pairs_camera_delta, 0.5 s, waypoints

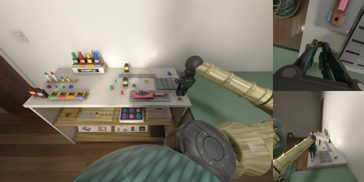R 311 12 734, -1 70 72, -1 -72 70, 15. Base. Head -42 45. Camera 592, 0 -70 -71

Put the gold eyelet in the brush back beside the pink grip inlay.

position x=-75 y=-18 z=+21 rotation rx=-0.6 ry=+0.6 rz=-0.1 grip=-8 | base forward=+0 left=+0 turn_left=-0.1 | head pan=+0.5 tilt=+0.0
